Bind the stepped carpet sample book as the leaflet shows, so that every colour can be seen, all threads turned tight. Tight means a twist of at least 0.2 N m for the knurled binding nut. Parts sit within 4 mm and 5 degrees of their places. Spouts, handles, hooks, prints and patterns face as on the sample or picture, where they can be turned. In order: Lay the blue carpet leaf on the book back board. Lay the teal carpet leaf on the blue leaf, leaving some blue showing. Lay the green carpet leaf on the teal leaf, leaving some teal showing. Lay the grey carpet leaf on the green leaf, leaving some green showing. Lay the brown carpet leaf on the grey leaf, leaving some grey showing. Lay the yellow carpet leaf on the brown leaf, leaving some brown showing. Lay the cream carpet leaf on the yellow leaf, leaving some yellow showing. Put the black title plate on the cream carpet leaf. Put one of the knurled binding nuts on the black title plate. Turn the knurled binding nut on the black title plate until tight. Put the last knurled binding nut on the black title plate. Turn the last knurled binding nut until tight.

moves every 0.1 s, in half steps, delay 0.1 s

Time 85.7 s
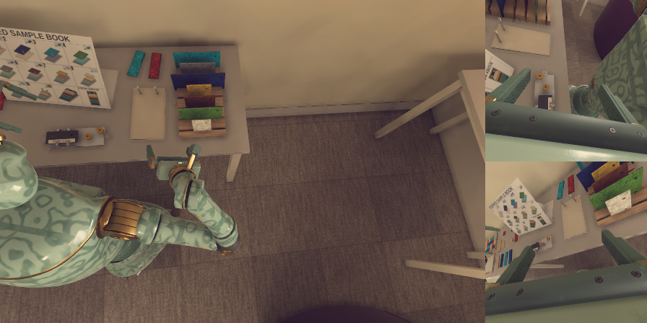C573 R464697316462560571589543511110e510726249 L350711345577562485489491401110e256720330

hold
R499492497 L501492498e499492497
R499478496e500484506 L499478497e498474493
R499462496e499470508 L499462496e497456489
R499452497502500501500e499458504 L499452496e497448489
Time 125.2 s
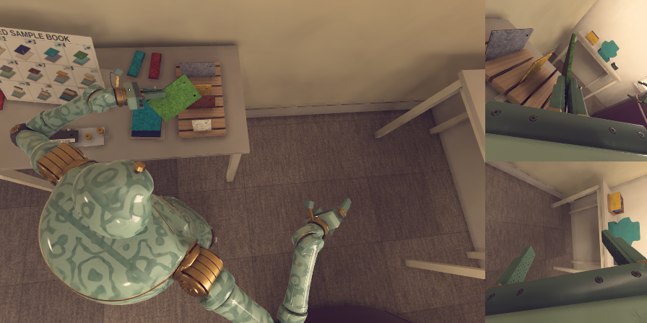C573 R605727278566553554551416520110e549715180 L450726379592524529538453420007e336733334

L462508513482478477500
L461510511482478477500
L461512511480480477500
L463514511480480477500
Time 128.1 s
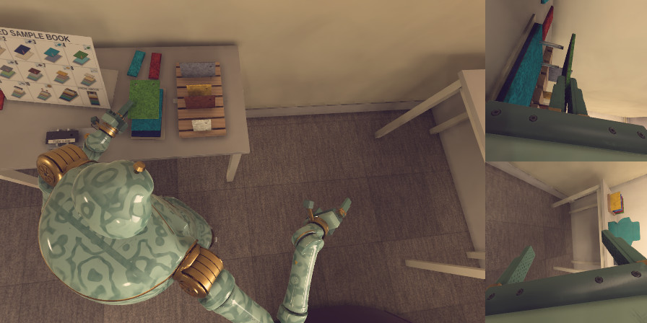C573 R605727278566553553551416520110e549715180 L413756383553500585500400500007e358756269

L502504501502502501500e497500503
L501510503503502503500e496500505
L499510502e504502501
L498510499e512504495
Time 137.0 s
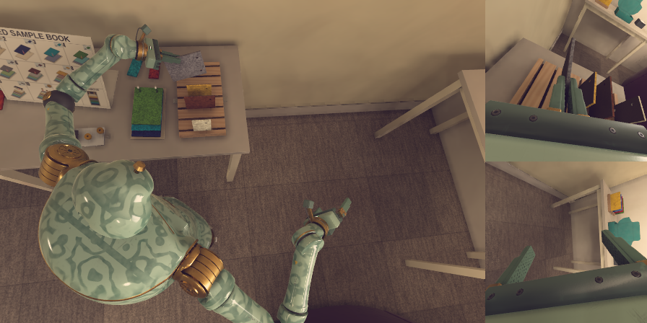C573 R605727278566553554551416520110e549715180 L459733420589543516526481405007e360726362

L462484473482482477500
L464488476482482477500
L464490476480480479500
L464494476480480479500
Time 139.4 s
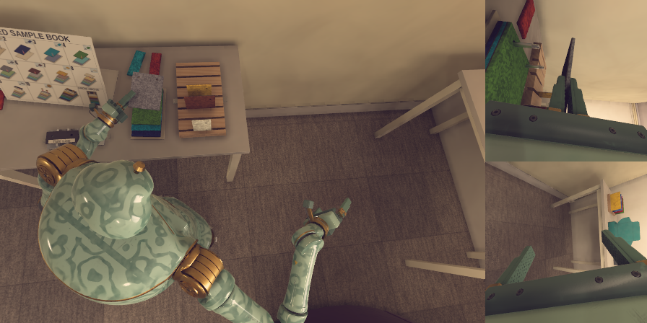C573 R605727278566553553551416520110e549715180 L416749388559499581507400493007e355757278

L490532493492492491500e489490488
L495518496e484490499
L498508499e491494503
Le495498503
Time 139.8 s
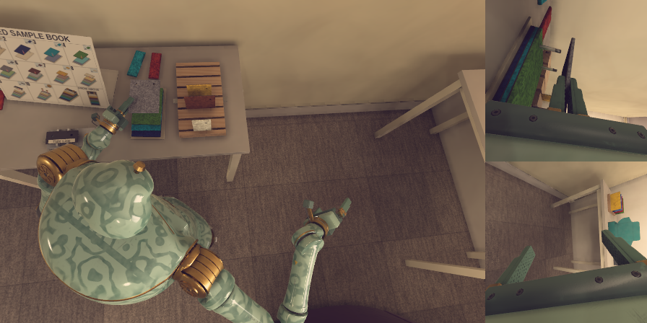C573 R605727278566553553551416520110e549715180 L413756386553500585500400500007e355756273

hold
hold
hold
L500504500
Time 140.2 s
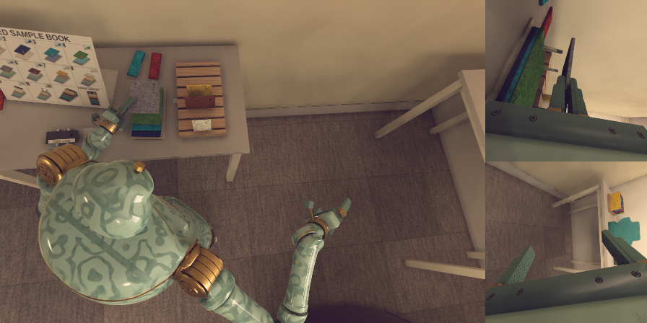C573 R605727278566553553551416520110e549715180 L413756386553500585500400500007e354756274

L499510502502500501500
L499512502
L500510500
L500510500
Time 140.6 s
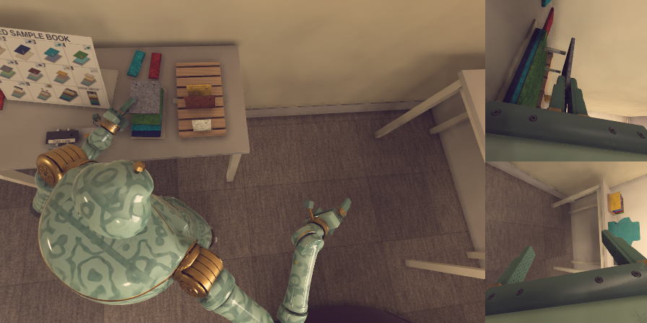C573 R605727278566553553551416520110e549715180 L413758387553500585501400499007e350754276

L500510500499500502500
L499508502497500503500
L500506500494500504500e565532466
L503504499494500504500e572532466
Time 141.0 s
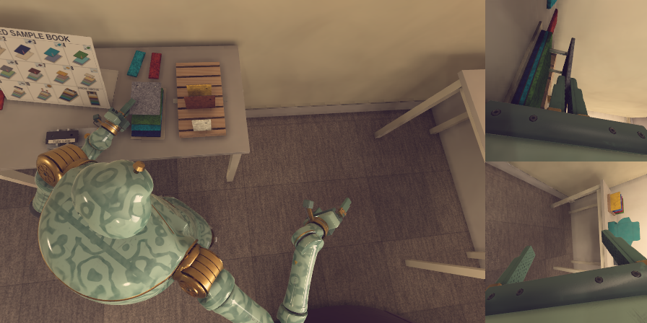C573 R605727278566553553551416520110e549715180 L413760387554502584503400501007e350754277

L503506499492500504500
L500506500492500506500
L500506500492500506500
L500506500492500506500
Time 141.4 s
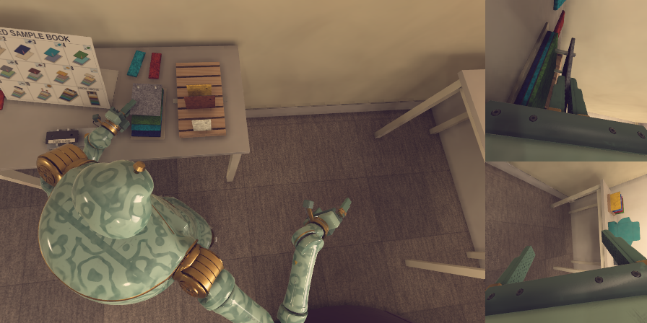C573 R605727278566553553551416520110e549715180 L413762387553509584507400507007e362759271

L500506500492500506500
hold
hold
hold
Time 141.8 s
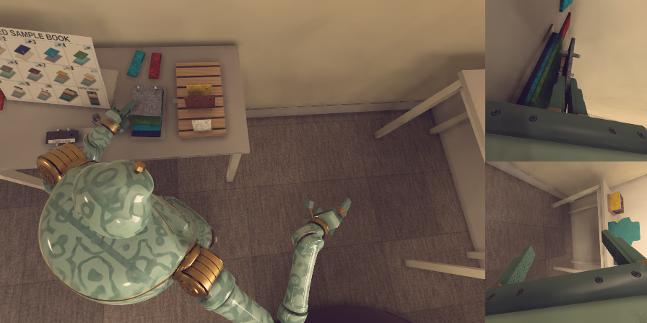C573 R605727278566553553551416520110e549715180 L413763387553515584510401511007e367761271

L500498500500500500520
hold
hold
hold
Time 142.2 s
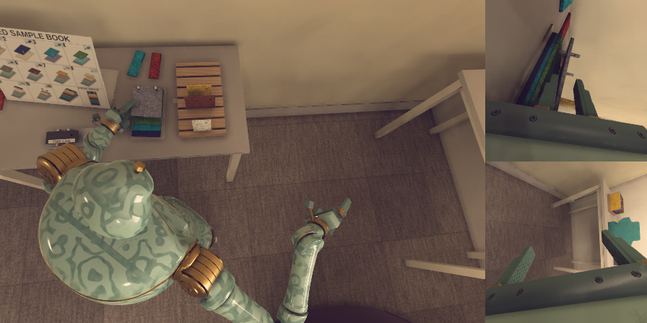C573 R605727278566553553551416520110e549715180 L413763387553515584510401511027e367761271

L491500495
L476498484497500503500
L464494474494500504500
L461490471492500504500
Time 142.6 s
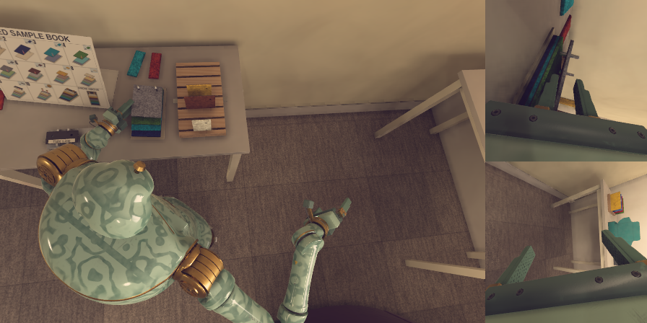C573 R605727278566553553551416520110e549715180 L410763385552517583512402513027e365759269

L467476477496504505500
L483456488504508508500
L500446500511514512500
L514452509518520516500e444484539
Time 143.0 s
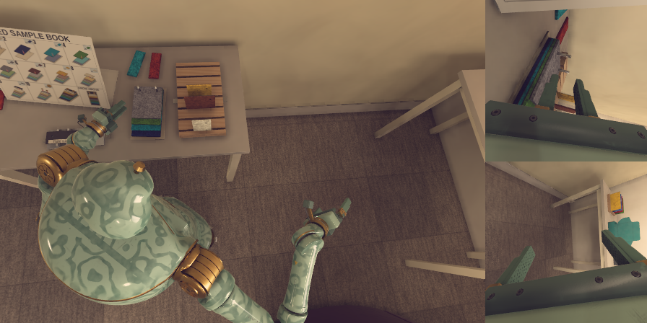C573 R605727278566553553551416520110e549715180 L405756381555520581517402512027e358754266

L522458511519524519500e438480549
L524462510519524519500e446482552
L526466510521522519500e451482554
L529468509521522519500e455480557
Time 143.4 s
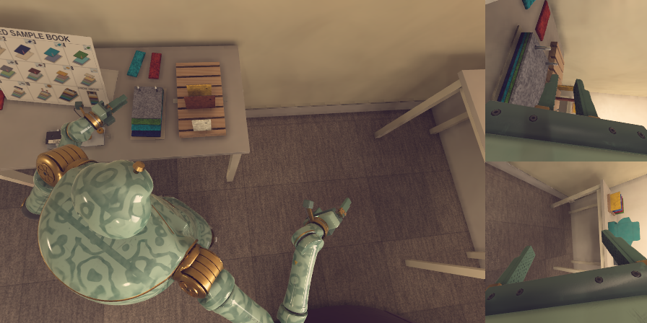C573 R605727278566553553551416520110e549715180 L409748383565518574530405497027e346750276

L529470509521524519500e458478558
L529472507521524519500e462476561
L532474506519524519500
L534476507519524519500
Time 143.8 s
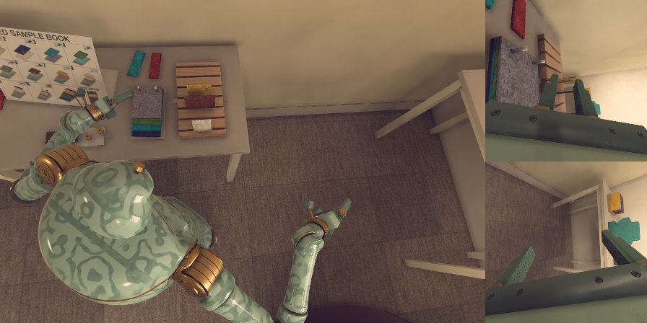C573 R605727278566553553551416520110e549715180 L415742385574517565541412476027e337746289

L536476507521524519500
L536480505521524519500
L537482503519522519500
L539482502519522519500
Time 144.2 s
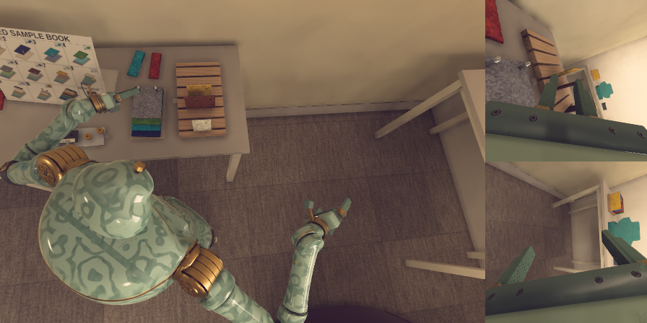C573 R605727278566553553551416520110e549715180 L424736386583520552548426453027e331740303

L539484502519524519500
L539486502519524519500
L542488501519524519500
L544490499521524519500
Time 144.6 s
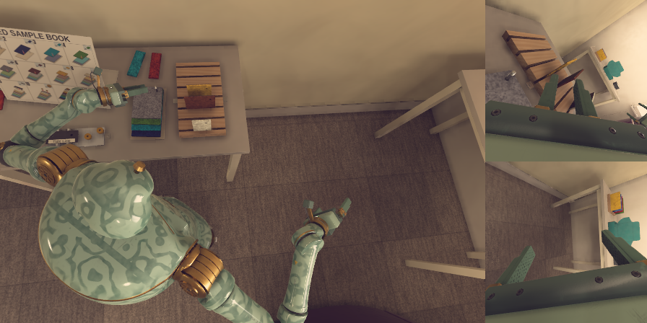C573 R605727278566553553551416520110e549715180 L432733387588526540547441435027e329733318

L546492500521524519500
L546494500519524519500
L547498498519522519500e512432575
L549500497519524519500e517420577
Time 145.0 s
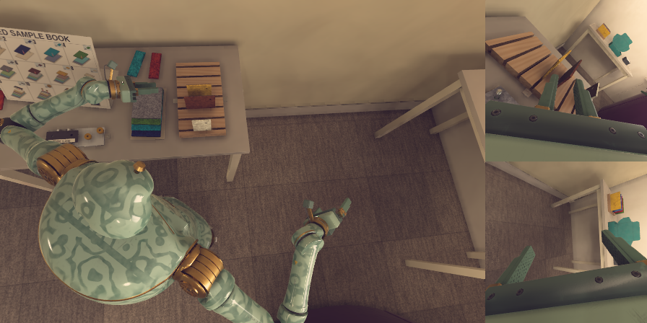C573 R605727278566553553551416520110e549715180 L443732387590534528541459419027e330723334

L547500498520522517500e526432569
L540502500518518516500e530468552
L536504499514518515500e535514536
L543506497516520516500
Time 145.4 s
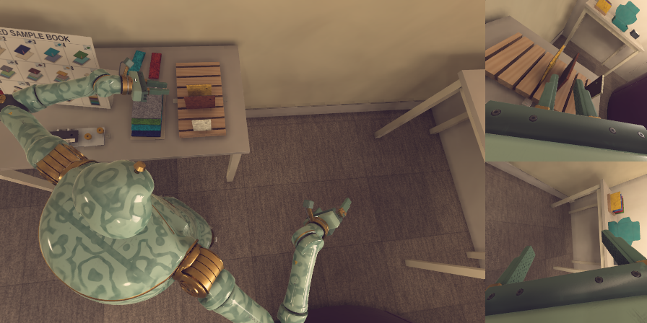C573 R605727278566553553551416520110e549715180 L452733387588543520532476408027e335710349

L549512497520522517500
L556514497519524519500
L558518497519524519500
L551520497516518516500
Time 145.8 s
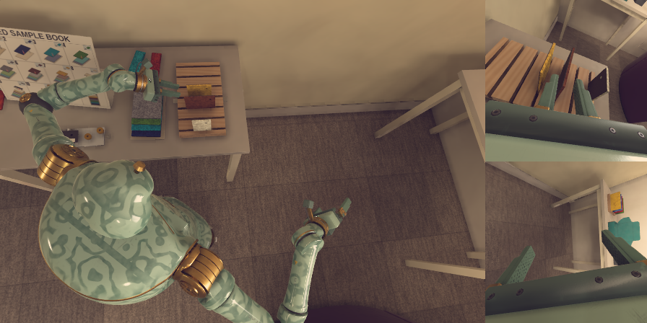C573 R605727278566553553551416520110e549715181 L463736387584552511518492402027e347720357

L539522498512512510500
L521516498506506506500
hold
L500498500500500500500
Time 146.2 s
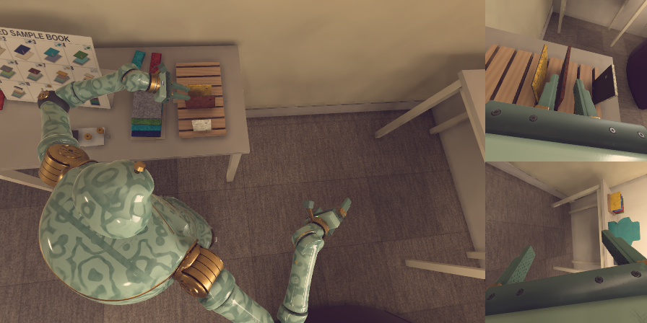C573 R605727278566553553551416520110e549715181 L470740387581558509510501401027e358724362

hold
L500500500501500498508
L506510500
L515520500
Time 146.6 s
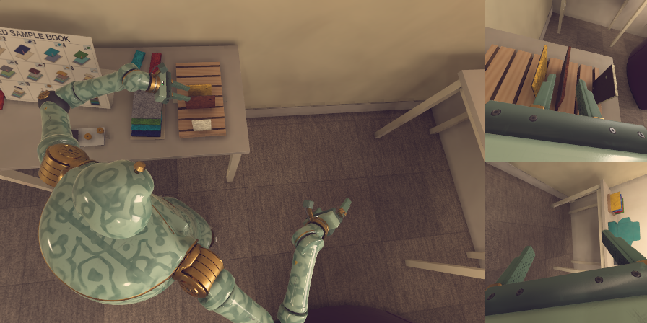C573 R605727278566553553551416520110e549715180 L470740387582557509510501401035e358724362

L522528503
L524530504
L522528503
L518524502
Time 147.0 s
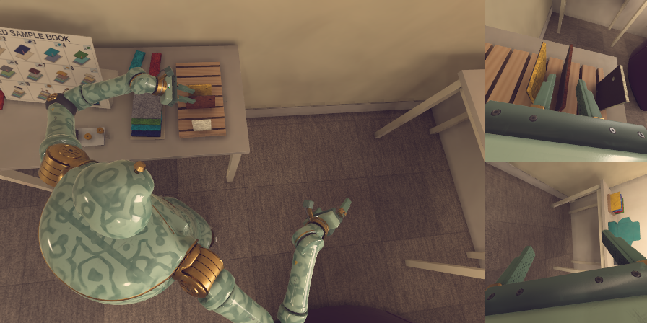C573 R605727278566553553551416520110e549715180 L475747387582557508510500401035e362728362

L512516502
hold
hold
hold
L498500499500500500466
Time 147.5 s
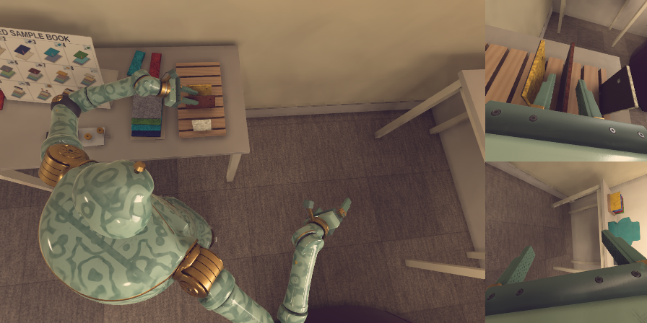C573 R605727278566553553551416520110e549715180 L477749388582557509510501401035e365731362

hold
hold
hold
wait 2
L496492499
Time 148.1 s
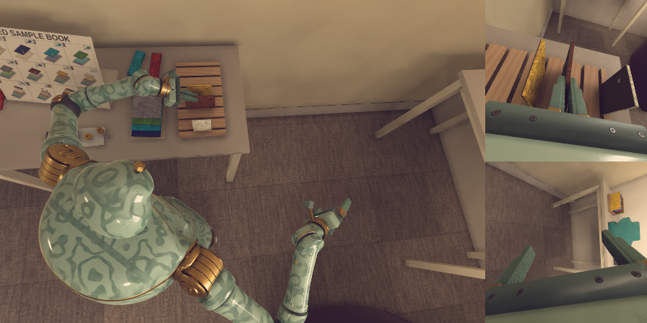C573 R605727278566553553551416520110e549715180 L477750388582557509510501401006e365731362

L488474498
L478454497496498499500
L466442495492492493500
L457442497488488486500
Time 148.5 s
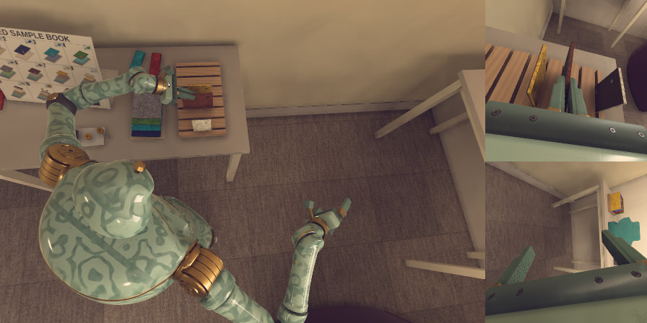C573 R605727278566553553551416520110e549715180 L474743387582557509512499401007e362728362

L454452498485484481500
L456464499482480477500
L460472500480480477500
L460476500480480477500
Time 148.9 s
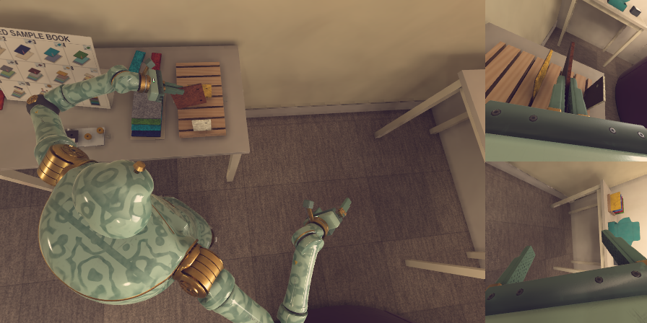C573 R605727278566553554551416520110e549715180 L464733387588545514524484404006e351724357

L460480502480480477500
L460484500482480477500
L462486500481480479500
L461490502480480479500
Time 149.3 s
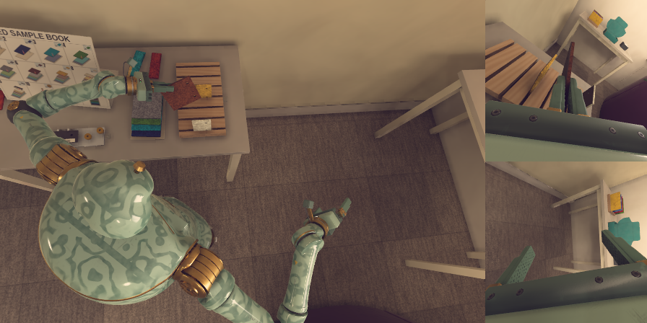C573 R605727278566553554551416520110e549715180 L456729387592532522533466412006e340720349

L461492502480480477500
L461496502480480477500
L461498502482478477500
L461500502482478477500
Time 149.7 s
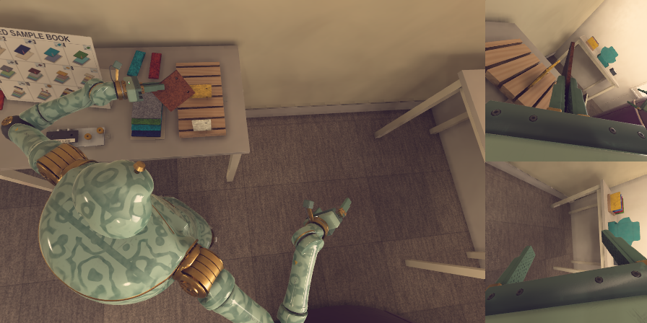C573 R605727278566553554551416520110e549715180 L448728387592521532538447424006e334726338

L461504502480480477500
L463506503480480477500
L463508503480480477500
L463510503482480477500e511538434
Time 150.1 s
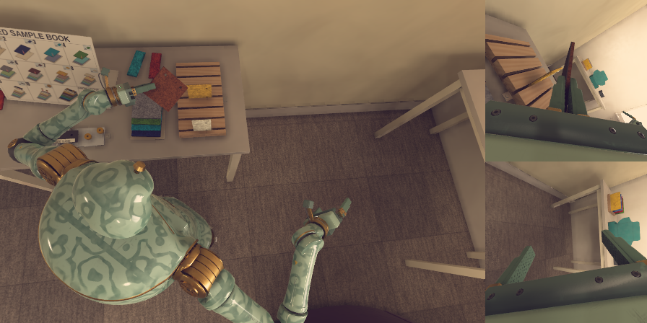C573 R605727278566553553551416520110e549715180 L439729388589511544538430440006e334738323

L464514501481480479500
L463516503480480479500
L465520504480480477500
L465522504482480477500
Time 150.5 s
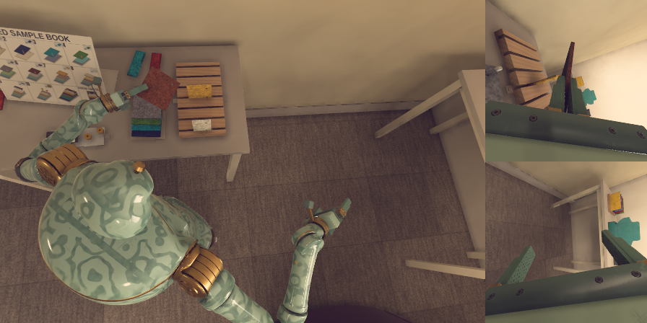C573 R605727278566553553551416520110e549715180 L431732388583504556534416456006e337746308

L466524502482480477500
L466528502480480477500
L468532502480480477500
L468534502480480479500
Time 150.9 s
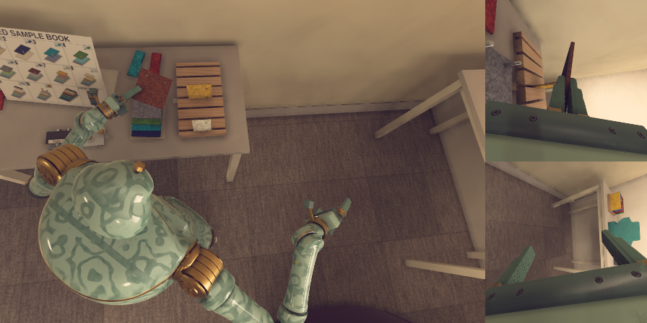C573 R605727278566553553551416520110e549715180 L424738389573499568523406474006e344753294

L468538502480478479500
L468542502482478477500e539514450
L470546503482480477500
L472550504481484479500
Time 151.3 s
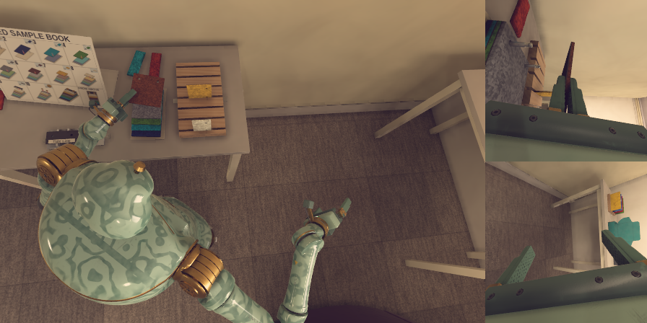C573 R605727278566553553551416520110e549715180 L417746389561499579510401491006e353757282

L480546502486486485500
L487536500492490491500
L494520500
L497508501
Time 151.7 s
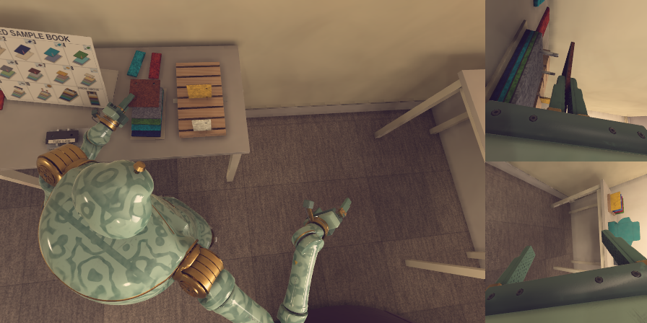C573 R605727278566553553551416520110e549715180 L413755390554500584501400500006e358758276

L500502500
hold
hold
hold
L499504502
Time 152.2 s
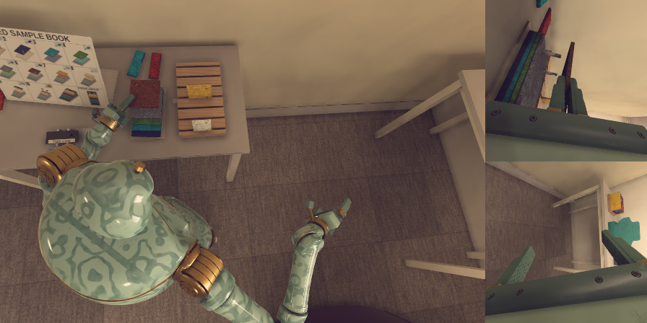C573 R605727278566553553551416520110e549715180 L413756390554500584501400500006e356758276

L501510503
L502512501502498501500
L500512500
L500512500500500500500
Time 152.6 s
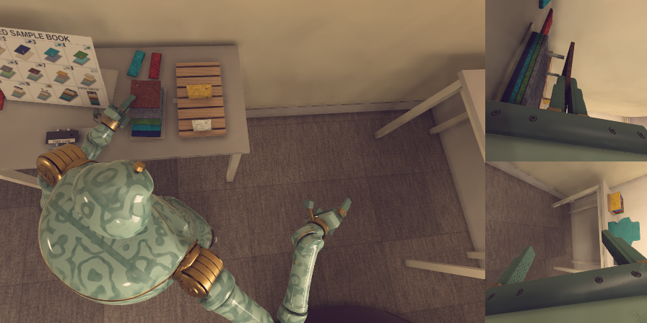C573 R605727278566553553551416520110e549715180 L414758390553500585501400499006e355757277

L500512500
L499506502497500503500
L500506500492500506500e590540462
L501508498489500507500
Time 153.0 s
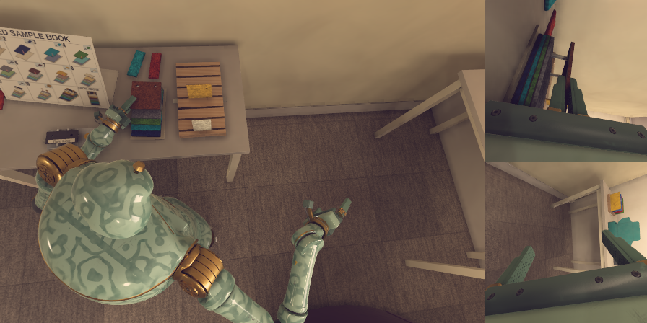C573 R605727278566553553551416520110e549715180 L414760390554501584502400500006e353757278

L501510498489500507500
L500508500489500507500
L500506500491500508500
hold
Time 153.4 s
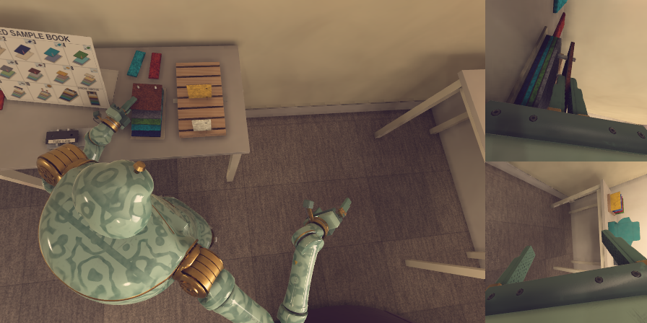C573 R605727278566553553551416520110e549715180 L414762390553511584508401508006e366762274

L500500500
hold
hold
L500500500500500500510
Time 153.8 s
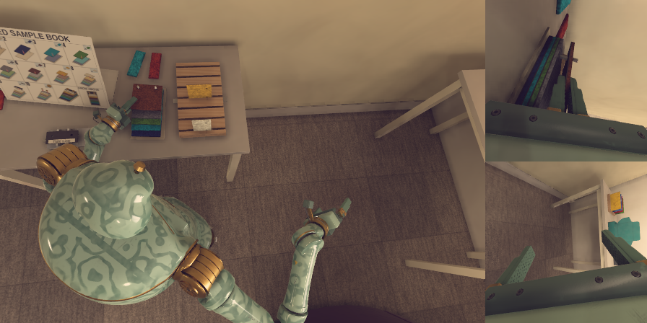C573 R605727278566553553551416520110e549715180 L414763390553514584510401510006e367762274

hold
hold
hold
hold
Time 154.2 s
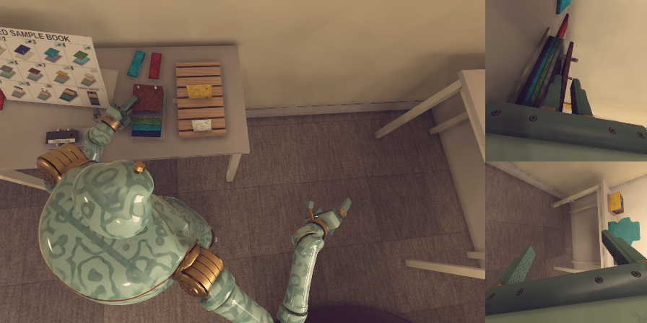C573 R605727278566553553551416520110e549715180 L414763390553514584510401510017e367762274

hold
L496498499
L482498496
L464494495
L456486494
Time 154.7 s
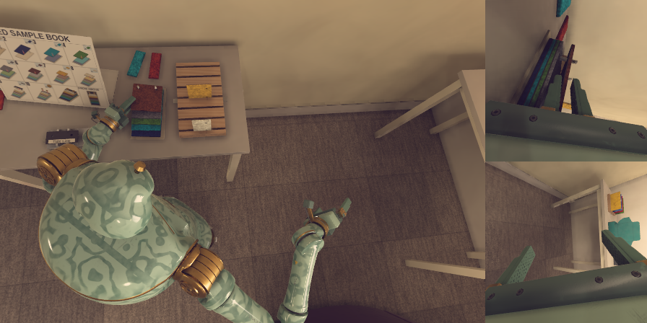C573 R605727278566553553551416520110e549715180 L411763390553514584510401510016e366761274

L460476494499502502500
L492464498500510506500
L528454503501518511500
L553450506503524516500
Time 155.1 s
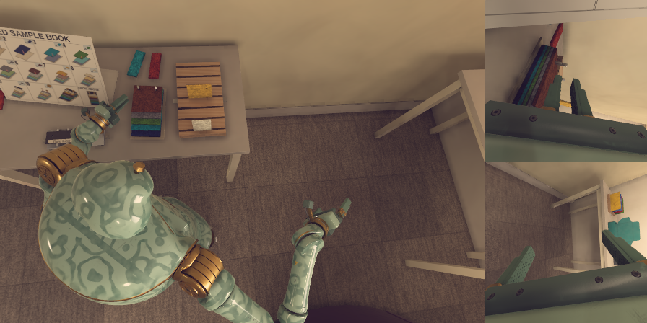C573 R605727277566553553551416520110e549715180 L407756389557516581513401510016e358758274

L563450507503530518500
L565452506502532520500
L563452506502532520500
L564452504503532518500
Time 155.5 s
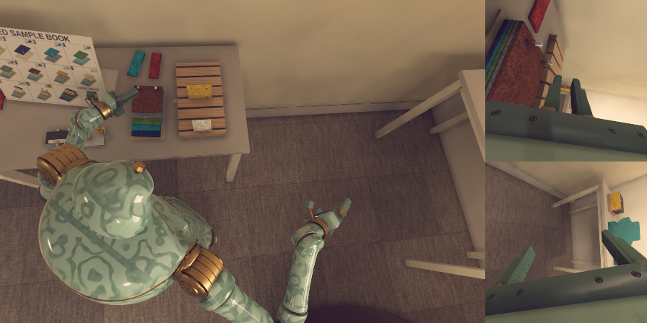C573 R605727278566553553551416520110e549715180 L420746391570523567529404503016e351758290

L564454504503534516500
L560456502503534516500
L559456500503534516500
L557458499504534514500
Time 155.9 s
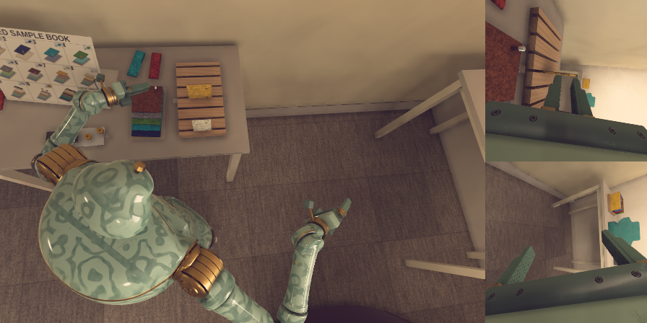C573 R605727278566553553551416520110e549715180 L434736392581532549540409493016e345752314

L555458499504534514500
L551462497505534512500
L548466494505534512500
L541472490505534510500
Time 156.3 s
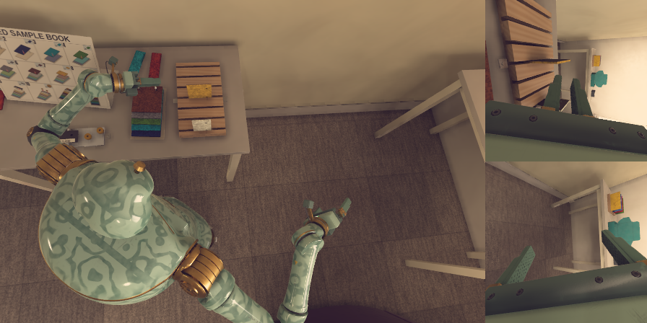C573 R605727278566553553551416520110e549715180 L445728391587540529546414479016e344741337

L535478488508534509500
L527488488510534507500
L517498487513534506500
L509510486518532504500
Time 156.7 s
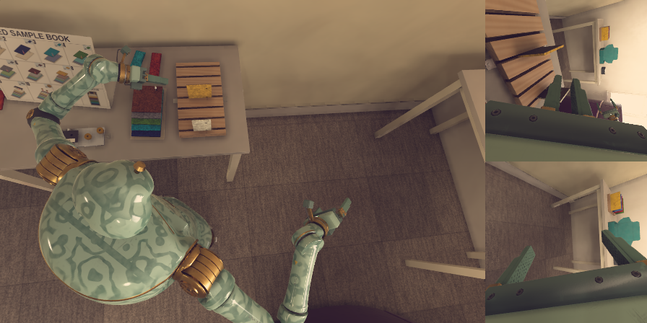C573 R605727278566553553551416520110e549715180 L452725389589545509545419462016e347732349

L502520488524528504500
L498524493527522502500
L501522498529520501500
L503520503531518502500
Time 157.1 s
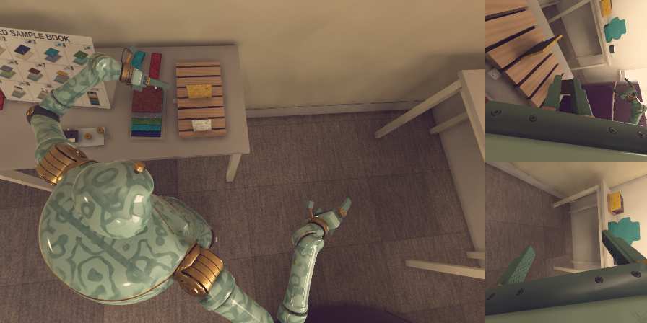C573 R605727278566553553551416520110e549715180 L453729387588547500537429440016e348730351

L506518508533516502500
L509514511533516502500
L515510513532516504500
L518508516532514504500
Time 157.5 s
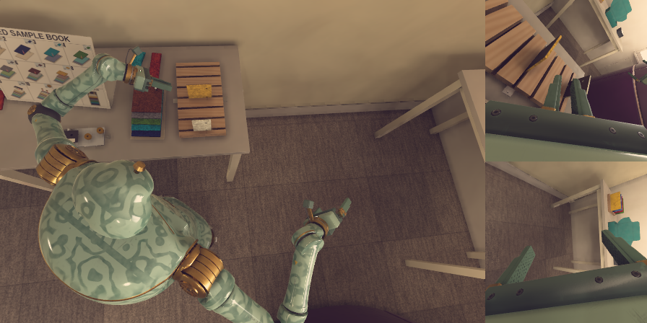C573 R605727278566553553551416520110e549715180 L454733389587549499529447420016e349730352

L518504516534514505500
L520502517534514507500
L521502519532514506500
L522500522531512508500
